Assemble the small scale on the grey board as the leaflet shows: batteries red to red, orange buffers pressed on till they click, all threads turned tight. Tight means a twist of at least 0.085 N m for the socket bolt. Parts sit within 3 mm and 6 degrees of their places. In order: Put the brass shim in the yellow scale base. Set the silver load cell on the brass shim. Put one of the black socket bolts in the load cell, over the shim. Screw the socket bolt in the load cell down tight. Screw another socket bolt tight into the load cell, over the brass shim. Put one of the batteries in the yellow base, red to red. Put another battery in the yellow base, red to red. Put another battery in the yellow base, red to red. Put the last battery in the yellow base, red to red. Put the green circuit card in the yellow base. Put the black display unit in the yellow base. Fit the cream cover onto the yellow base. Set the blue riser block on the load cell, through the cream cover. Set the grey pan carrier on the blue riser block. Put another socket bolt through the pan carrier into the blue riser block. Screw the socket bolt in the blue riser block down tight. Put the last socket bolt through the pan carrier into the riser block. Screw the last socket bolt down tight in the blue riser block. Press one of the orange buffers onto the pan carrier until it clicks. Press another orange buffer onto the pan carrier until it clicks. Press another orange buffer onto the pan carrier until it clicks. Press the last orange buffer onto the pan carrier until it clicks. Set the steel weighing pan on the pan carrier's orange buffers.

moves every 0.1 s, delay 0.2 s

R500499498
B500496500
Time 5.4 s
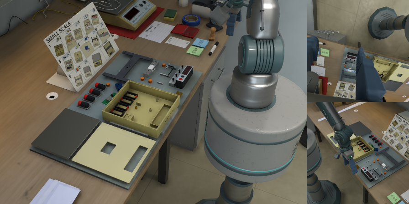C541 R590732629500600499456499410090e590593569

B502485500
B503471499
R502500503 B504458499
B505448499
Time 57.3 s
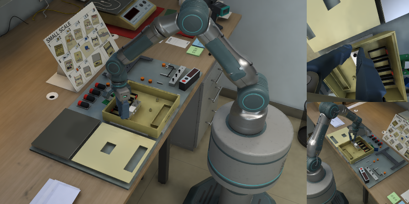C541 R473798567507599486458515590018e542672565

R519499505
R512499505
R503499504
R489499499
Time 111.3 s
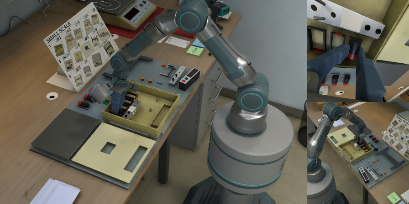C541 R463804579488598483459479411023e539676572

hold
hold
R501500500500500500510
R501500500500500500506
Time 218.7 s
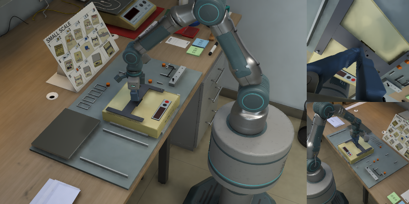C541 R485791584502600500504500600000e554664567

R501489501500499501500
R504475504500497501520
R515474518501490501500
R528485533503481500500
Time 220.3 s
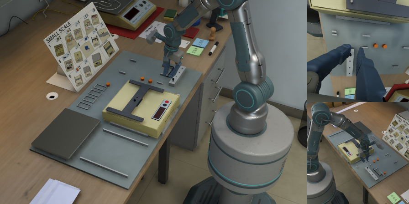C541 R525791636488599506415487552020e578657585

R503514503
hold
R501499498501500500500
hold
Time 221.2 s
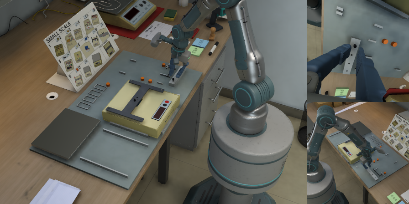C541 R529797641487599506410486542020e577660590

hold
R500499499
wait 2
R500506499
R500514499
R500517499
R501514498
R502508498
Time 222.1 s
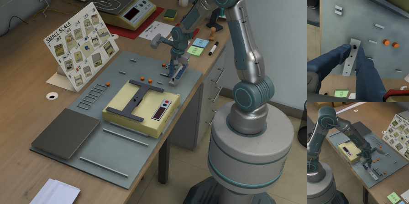C541 R529801641487599506410486542020e575661592

R503503498
R502501498
R501501499
hold
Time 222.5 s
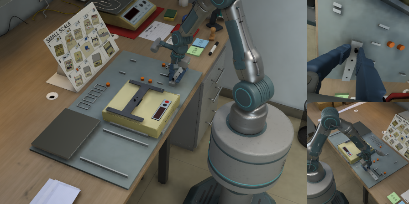C541 R530805641487599506410486542020e573663594

hold
hold
R501501499500500500486
hold
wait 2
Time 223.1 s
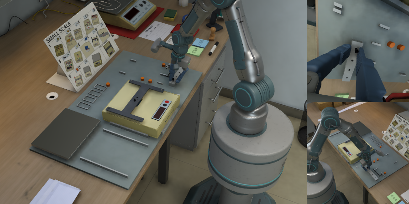C541 R530805641487599506410485542020e573663594

hold
hold
hold
hold
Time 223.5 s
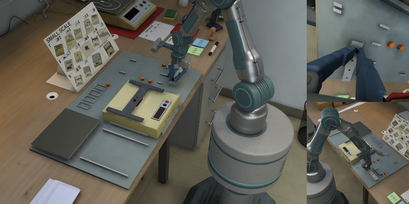C541 R530805641487599506410485542009e573663594

hold
hold
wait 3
R500487498
R499472497
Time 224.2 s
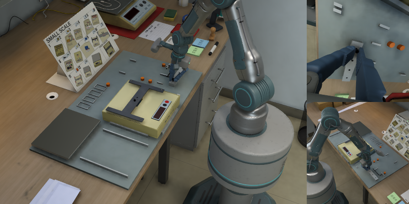C541 R530805641487599506410485542009e573663594

R492460490
R483460480
R473469470
R467479464
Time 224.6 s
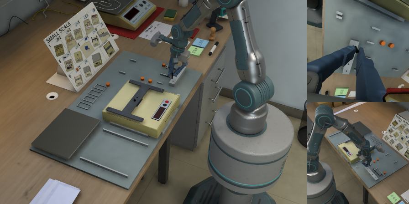C541 R526791637487599506411485542009e578657584

R465485461
R465486460
R465487460
R464487460
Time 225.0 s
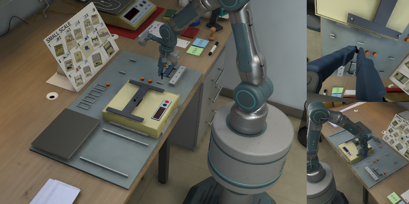C541 R512784621488599507410486542009e577655575

R464487460
R464486461
R465489461
R468494464
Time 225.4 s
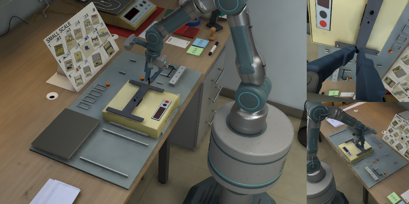C541 R496779605488599507410486542009e573655569

R479506476
R491516489
R499513498
R501504500
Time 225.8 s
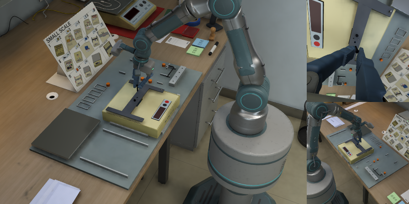C541 R487781594488599507410486542009e567657567

hold
hold
R500499500
hold
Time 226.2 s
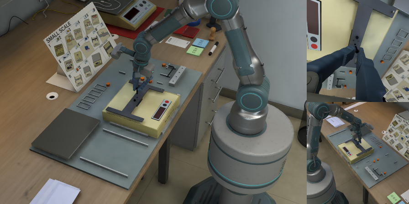C541 R487782594487599507410486542009e566658567

hold
R501499501
hold
hold
hold
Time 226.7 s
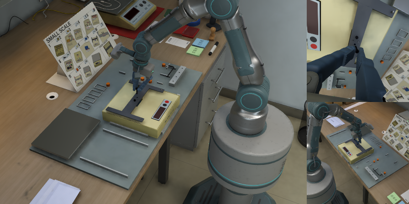C541 R486782594487599507410486542009e566658567

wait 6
R502499499
hold
R501498500
hold
hold
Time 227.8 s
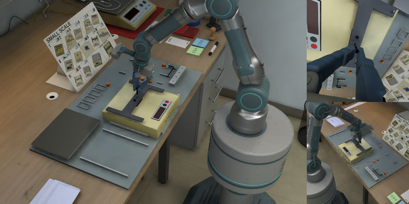C541 R487782594487599507410486542009e566658567

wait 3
R501503500
R501507500500500501500
R501510500
R501509499500500501500
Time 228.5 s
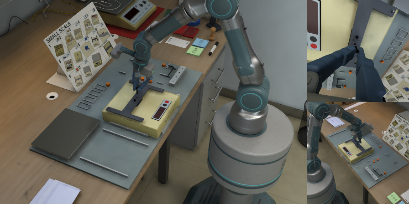C541 R487783594487599507410485542009e565658568

R501507499
R501505500
R501504500
R501503500
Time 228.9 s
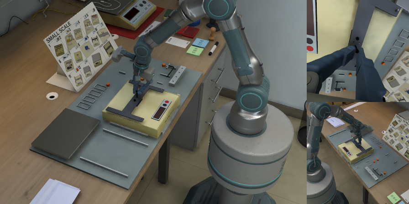C541 R487787594486599507411485542009e563659568

hold
R501500500
hold
hold
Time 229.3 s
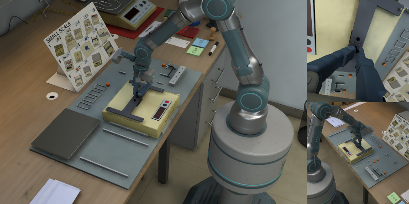C541 R487789594486599507411484542009e563659568

R501504500
R501509499
R501507499
R501501500501499501509
hold
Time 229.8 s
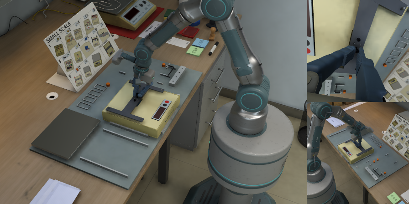C541 R487791594486599507411485542009e561660569

R501498500500500500500
hold
R501499500
hold
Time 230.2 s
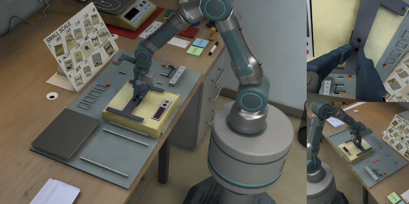C541 R487791594486599507410484541018e561660569

hold
hold
R499499497496517494500
R497499495493534489500
R493500494492541491500
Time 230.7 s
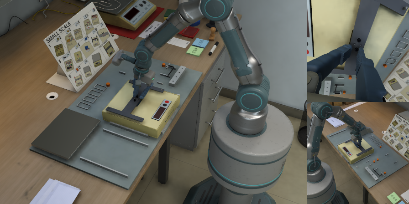C541 R487791594489599506414488550018e560661569

R493500495494538495500
R498499494497524497500
R503499494
R509499499
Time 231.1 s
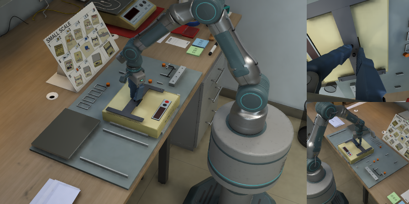C541 R484792591501600500449501586018e553665570

R515499503
R519499506
R519499506
R512499505
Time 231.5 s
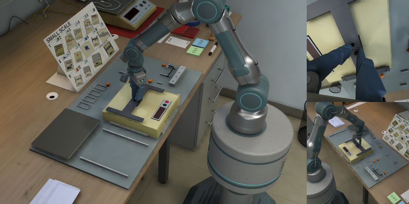C541 R488792593500600500450500587018e556663571

R502499503
R488499496
R479499489500500500500
R485499488
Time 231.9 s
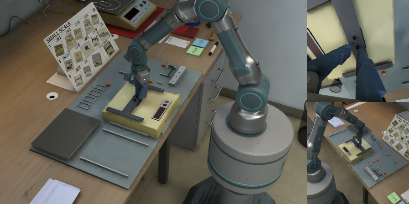C541 R488792594501600500450501587018e556663571

R498499492
R509498499
R516498503
R520499506
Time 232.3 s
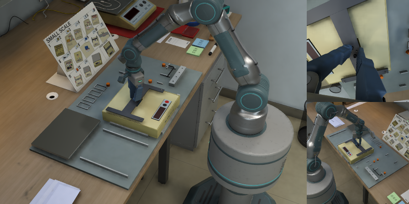C541 R484792591501600500450500587018e553664570

R519499506
R512499506
R503499504
R489499496
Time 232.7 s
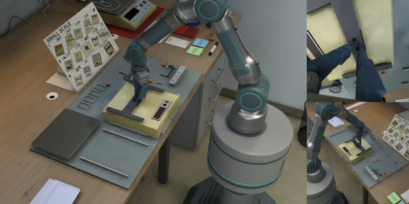C541 R490792595500600500450500587018e557662571

R479499489
R485499488
R498499492
R509499499
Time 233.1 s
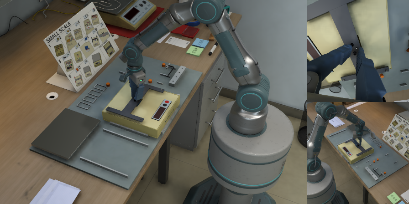C541 R484792591501600500450501587018e553665570

R515499504
R520499506
R519499507
R512498506
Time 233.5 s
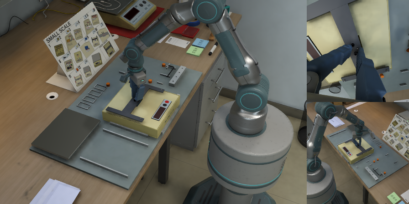C541 R488792593500600500450500587018e556663571

R503498504
R489499496
R479500489
R485499488
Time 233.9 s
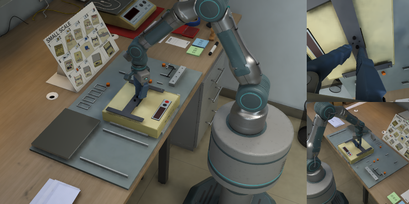C541 R488791594500600500450500587018e556663571

R498499492
R509498499
R516498504
R520499506
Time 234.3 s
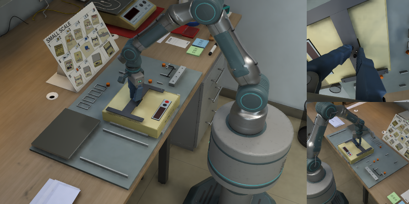C541 R484792591501600500450500587018e553664570

R519499507
R512499506
R503499504
R489499497
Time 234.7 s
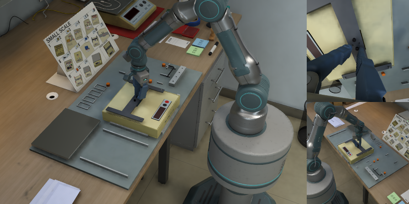C541 R490792595500600500450500587018e557662571

R479499489
R485499487
R498499491
R509498500
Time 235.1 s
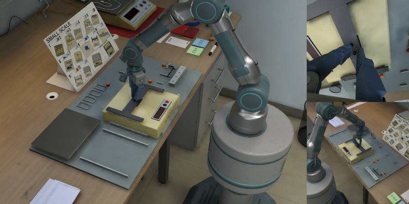C541 R484792591501600500450501587018e553665570

R516498504
R520498506
R519499507
R512499506
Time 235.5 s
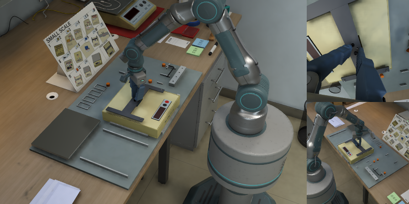C541 R488792593500600500450500587018e556663571

R503499504
R489499497
R479499489
R485499487
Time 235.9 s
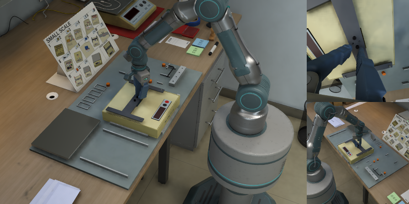C541 R488792594501600500450500587018e556663571

R498499491
R509498500
R516498504
R520499506
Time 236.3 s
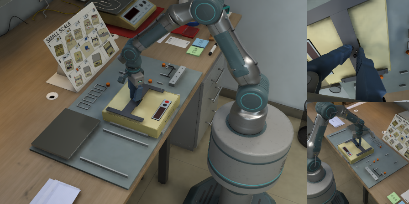C541 R484792591500600500450500587018e554664570

R519499507
R513499507
R506499506
R501499504
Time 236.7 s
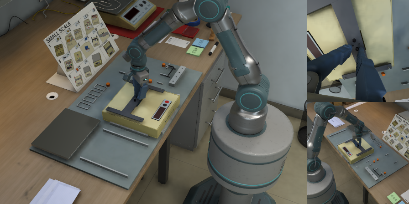C541 R490792594500600500450500587018e557662571

hold
hold
hold
R501491500500497500500
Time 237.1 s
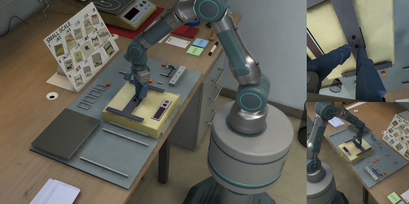C541 R490792595501600500450501587018e557663572

R501484499500491500500
R500486491500472500500
R499494483500453500482
R500499488500444500500
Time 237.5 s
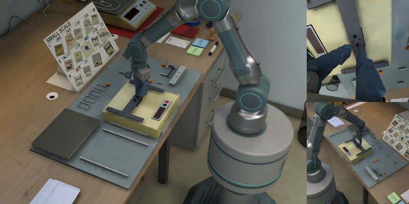C541 R490788595501600500441501581018e559662571

R502500498500442501500
R502499504500442501500
R501499505500442500500
R500500505500442500500
